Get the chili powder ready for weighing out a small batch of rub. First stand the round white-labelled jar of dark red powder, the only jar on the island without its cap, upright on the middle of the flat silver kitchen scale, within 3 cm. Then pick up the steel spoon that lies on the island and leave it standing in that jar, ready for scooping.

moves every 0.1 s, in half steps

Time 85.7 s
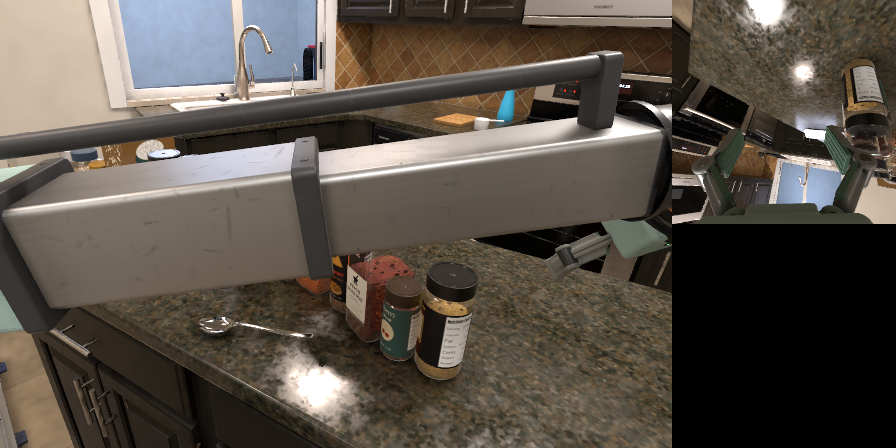C526 R582561357503578562405520478096e556521321

hold
R490494507497502492500
R477486516489504480500
R451474535480506461500
R425462554472508446500
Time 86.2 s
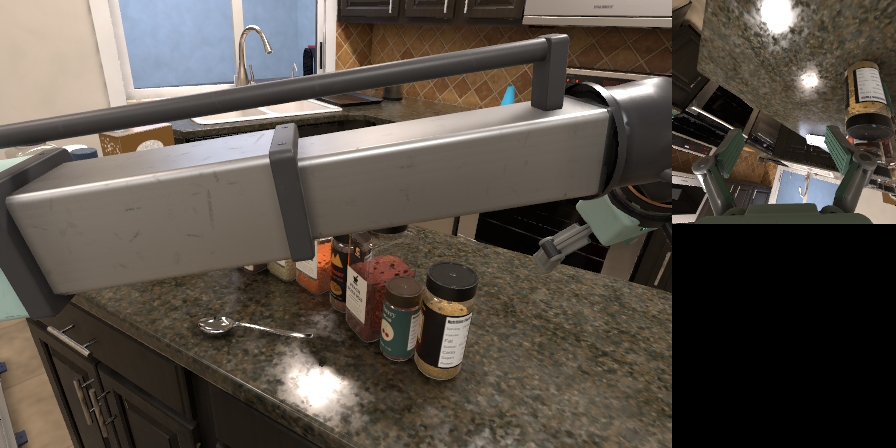C526 R578559360514581557407531479096e549518324

R401454569468508435500
R383448579465508432500
R373450583468506435500
R367454587471502443500
R364460588477498454500
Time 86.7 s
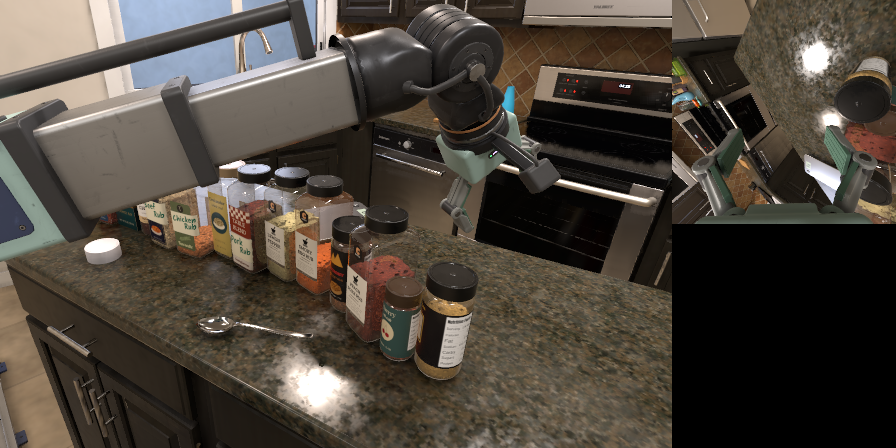C526 R554550376551578538427562471096e506512346

R360466591483494466500
R358472592487492475500
R356480591490490482500
R356486591496486489500
R353492592498484495500
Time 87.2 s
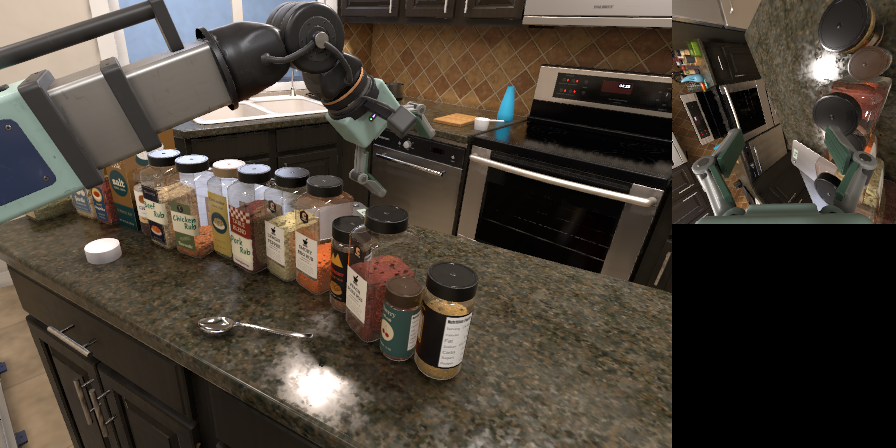C526 R526545395560572535439570462096e473512362

R353496592503482499500
R352500591504482500496
R352504591508480501500
R352508591510480502495
R352510591511480505500
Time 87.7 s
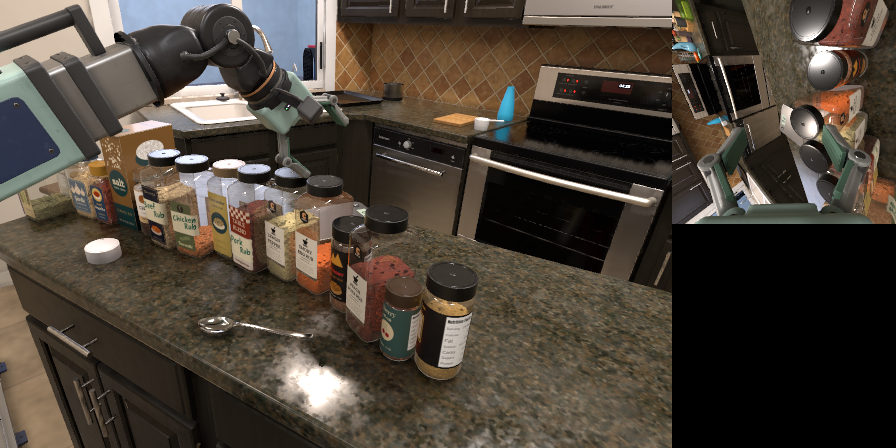C526 R496545413556570545444571457091e449513372

R350512590510478507500
R350514590510478511500
R350514590509476515500
R350514590507476519500
R350514590505476522496
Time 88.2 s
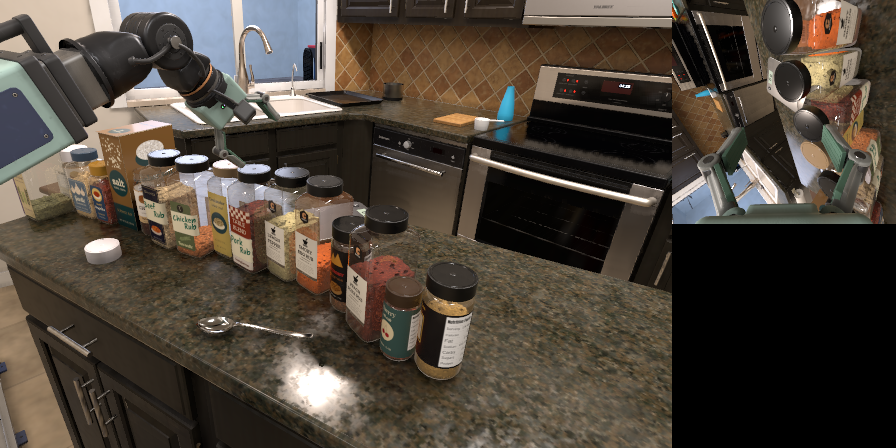C526 R466547431543571556446570453091e430516380

R350514590501476527500
R347512591499474532495
R347510591494472539500
R347506591490470546500
R347506591487466553500
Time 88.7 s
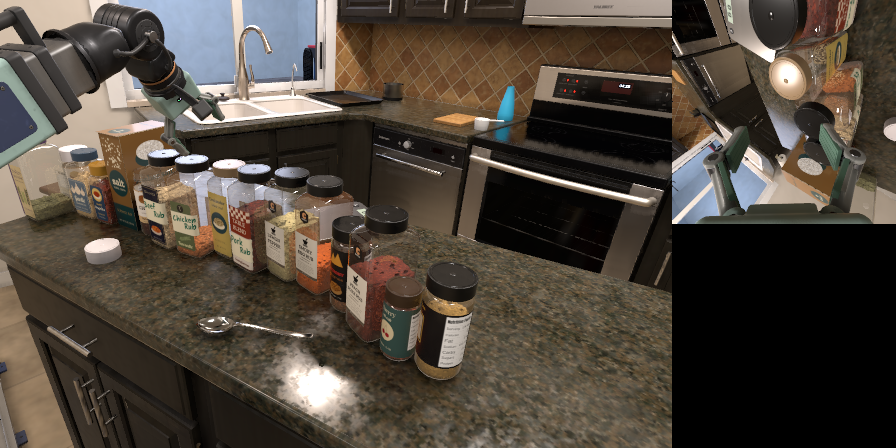C526 R436550449515579559440555441086e418514393

R347504591484464561500
R351504587482462569500
R359502579480460574500
R377500569482462573500
R399498558485466568500
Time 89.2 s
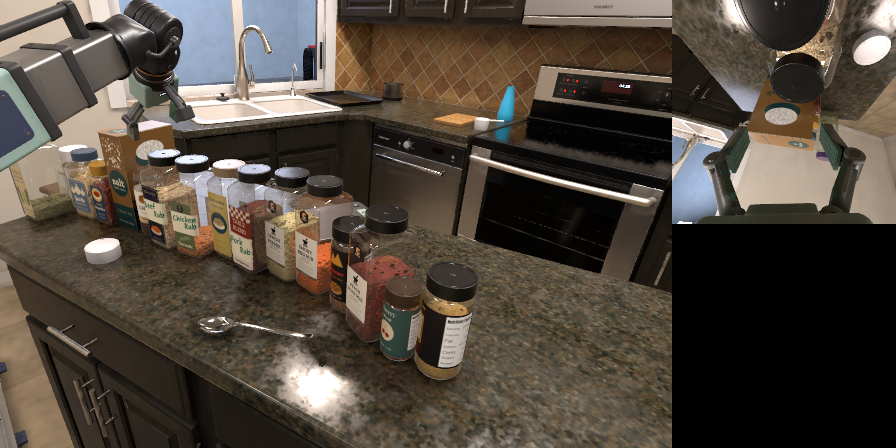C526 R408551465464581547441519422086e419512415

R426498543489474554500
R452498529491482540500
R472500518495488526500
R484500510497494516500
R491500505500496511500
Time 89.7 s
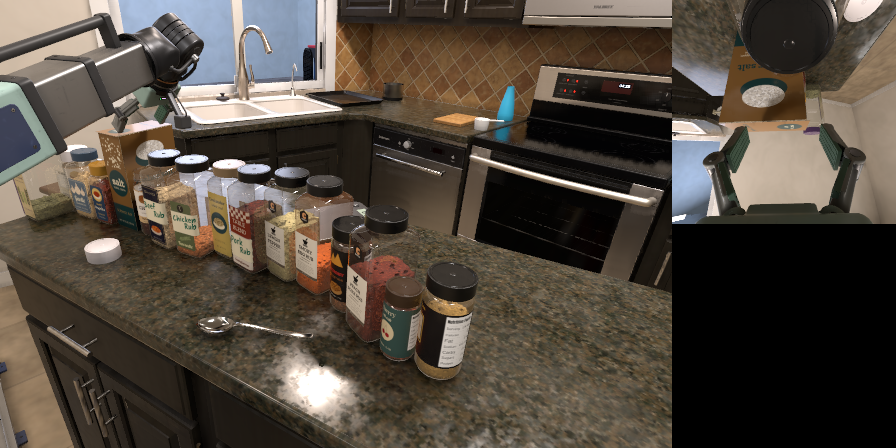C526 R399551470441572538447501415086e423516426

hold
R499500502
hold
hold
hold
R501516498492500488500
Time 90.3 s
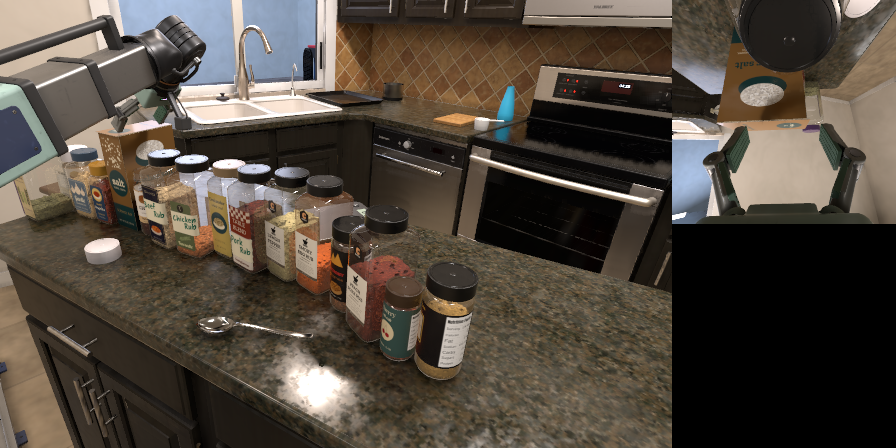C526 R399551471440571537448500415086e424517427

R500532496485500476500
R501548494477500463500
R501554494474500460500
R503558493473500457500
R503562493474500455500
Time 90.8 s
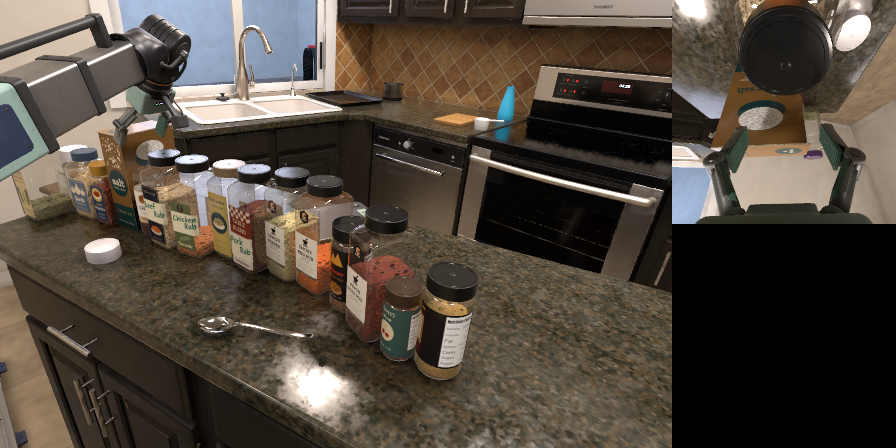C526 R399559470457586527448500415086e416516432

R503566493474500455500
R502568495474500455500
R502570495474500460500
R503568497478500466500
R503560497485500476500
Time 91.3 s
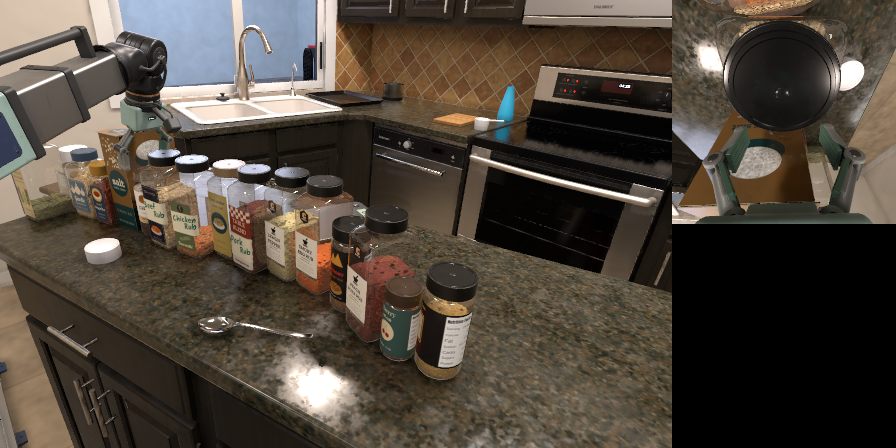C526 R399573469483598510448500415086e404522439

R501548498490500482500
R501532498
R500516500498500495500
hold
R500500500500500500466
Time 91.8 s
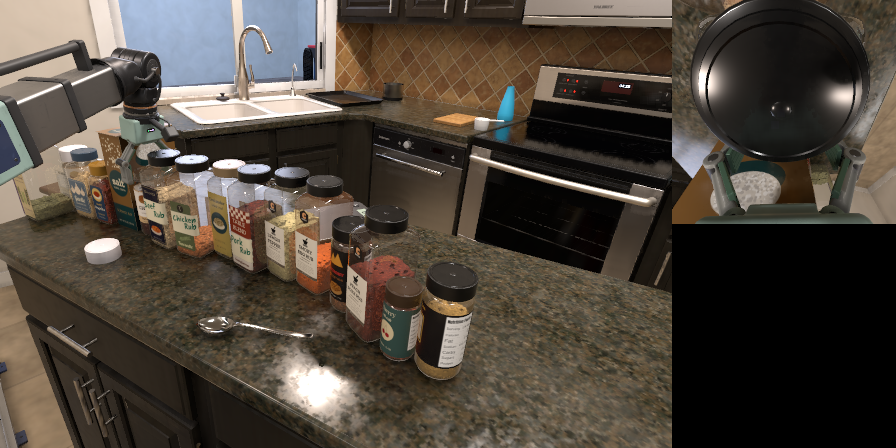C526 R400579468491599506448500415086e400527441

R500500500500500500500
hold
hold
hold
hold
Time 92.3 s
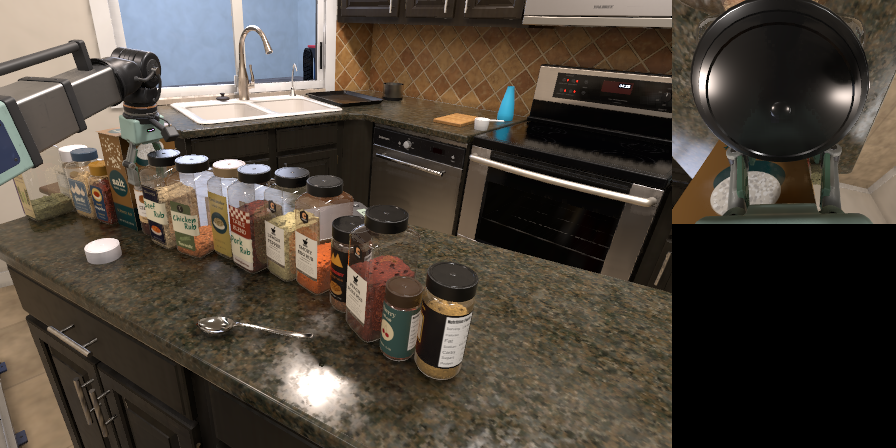C526 R400579468491599506448500415057e400527441

R499498502
R499490502
R500478500
R498462499
R500454500
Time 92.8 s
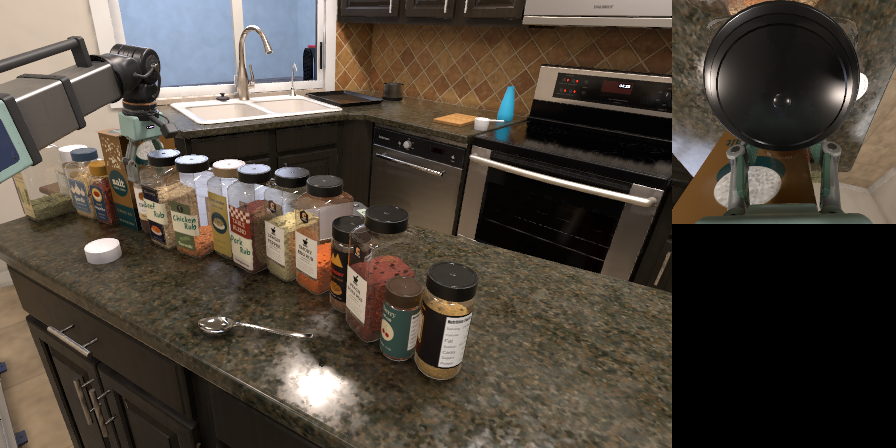C526 R400577468491599506448500415056e400525441

R500456500
R500466500
R500476500
hold
hold
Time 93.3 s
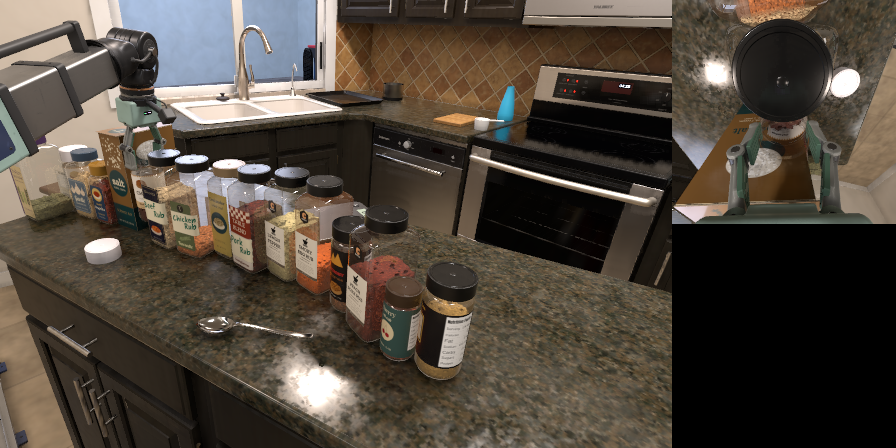C526 R400570468491599506448500415056e400519441

hold
hold
R509498515
R519498531
R532498552
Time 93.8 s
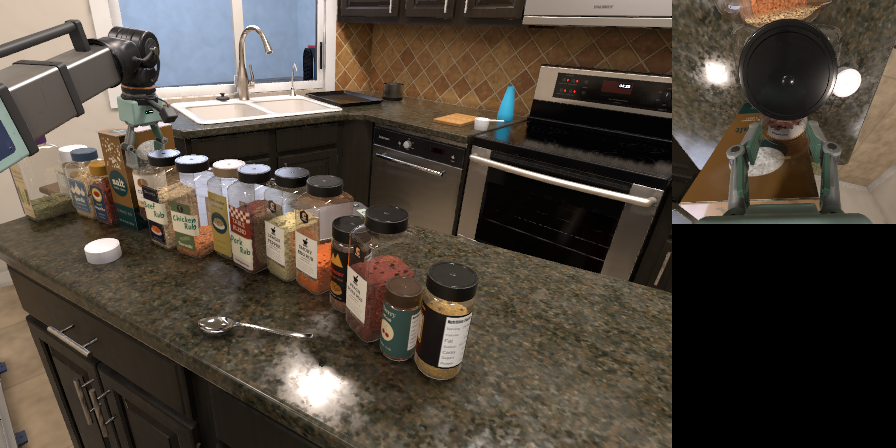C526 R401570470491599506448500415056e401519443

R537498563
R543498570
R550498575
R563498574
R580498571
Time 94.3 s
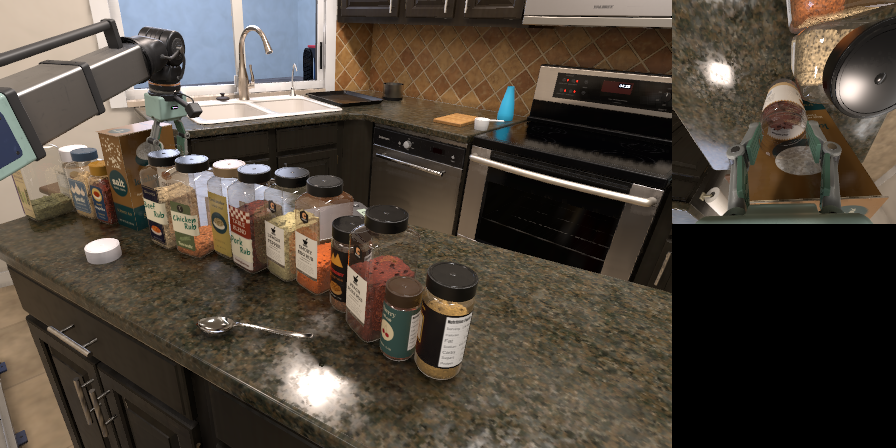C526 R410570484491599506448500415056e409518457

R602500550
R624500527
R636500504
R642498492
R643498483
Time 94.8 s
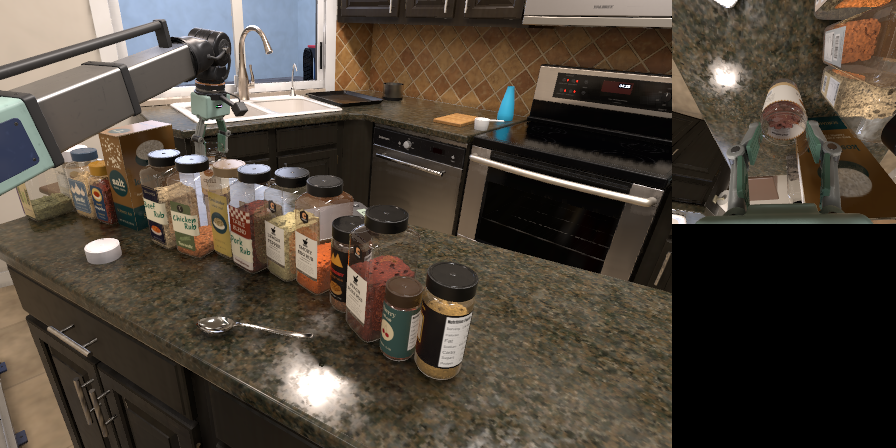C526 R433570490491599506448500415056e430518463

R644498482
R643498483
R643498485
R644498488
R644498488
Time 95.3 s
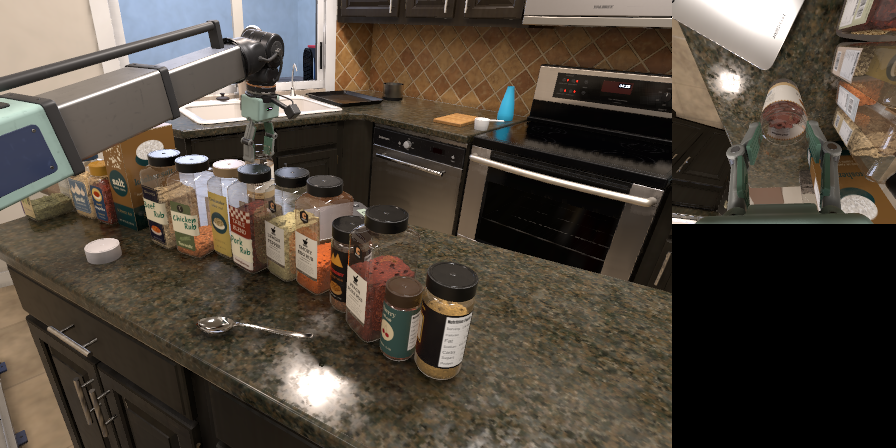C526 R462570486491599506448500415056e455518461

R644498488
R644498488
R641498489
R635500488
R621500489
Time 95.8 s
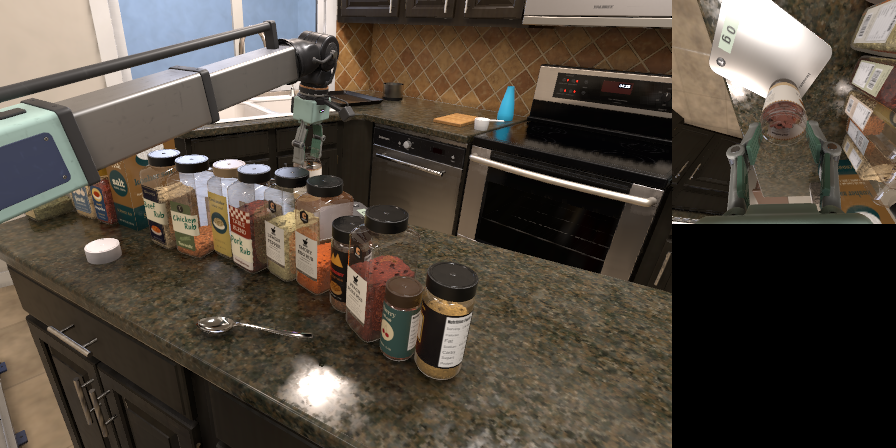C526 R490570484491599506448500415056e481517461

R603500490
R578498491
R555498494
R532498497
hold
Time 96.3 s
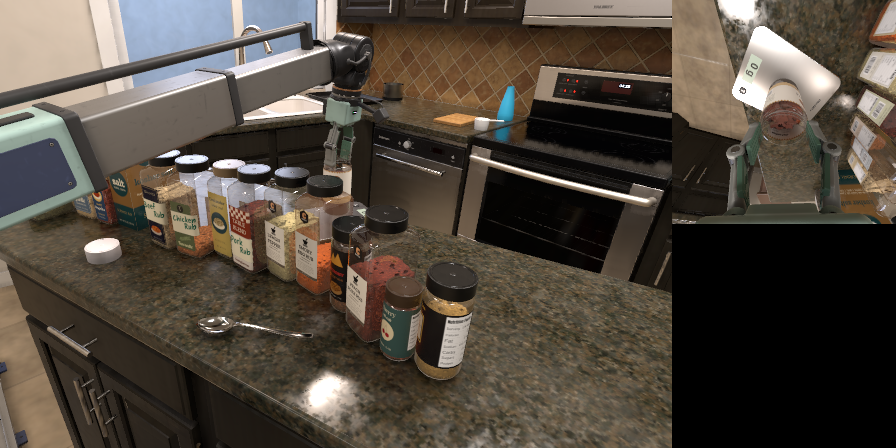C526 R506570483491599506448500415056e495517460

R507498499
R503498499
hold
hold
R500508500
R500518500
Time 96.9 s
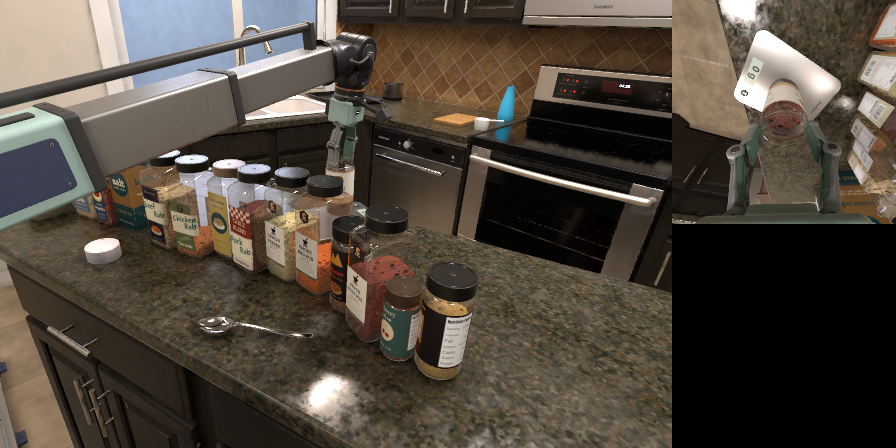C526 R507570482491599506448500415056e496517460

R500526500
R500524500
R500516500
R500510500500500500525
hold
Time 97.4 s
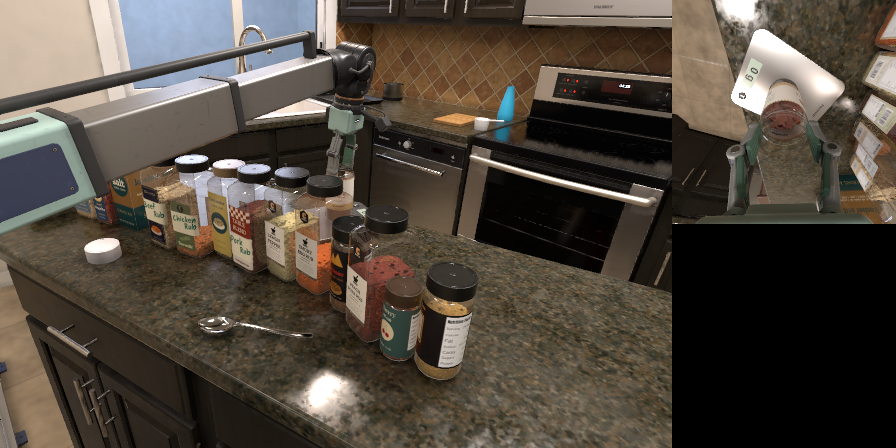C526 R507575482491599506448500415056e496521460

hold
hold
hold
hold
hold
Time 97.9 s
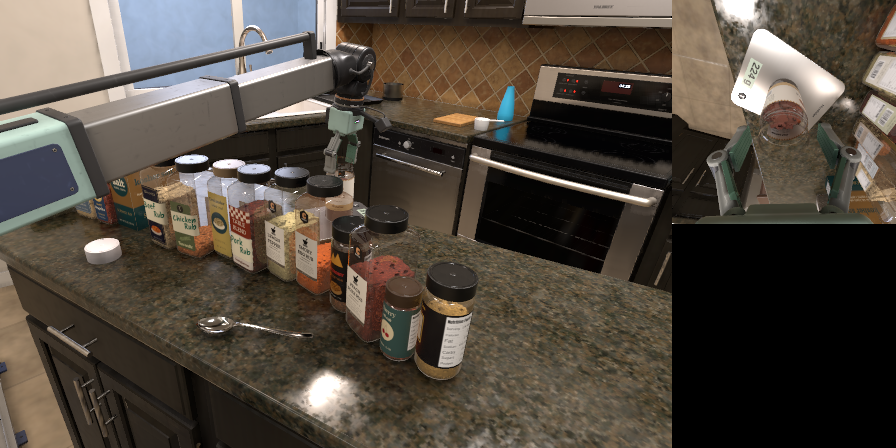C526 R507575482491599506448500415082e496522460

hold
hold
hold
R499472497
R498442495502498496500
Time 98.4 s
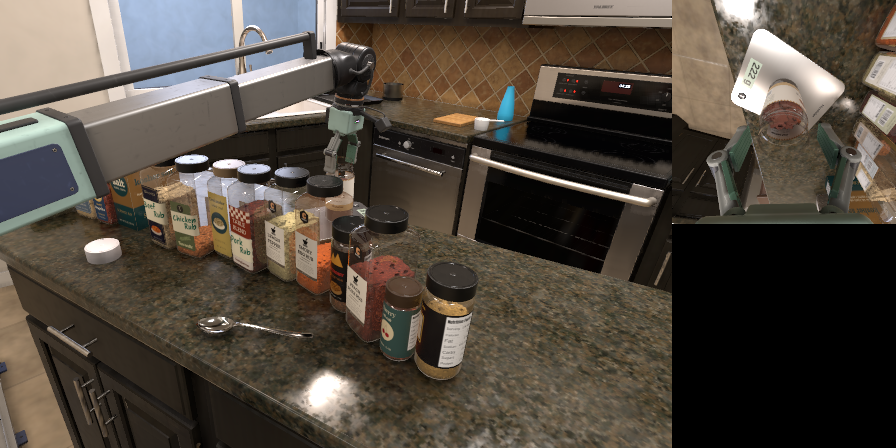C526 R507574482491599506448500415082e496521460

R495418478509492489500
R490416458519482478500
R481430430529472460500
R475442405535462446500
R468450385536456435500
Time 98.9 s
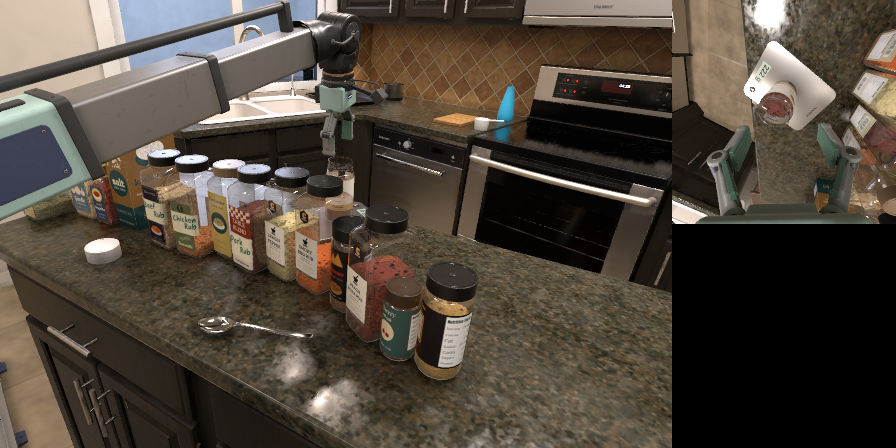C526 R505559473507598518461520410082e485509444

R464452370533454432500
R462448360524454432500
R459446352515458437500
R458454345507462446500
R456468340500468456490
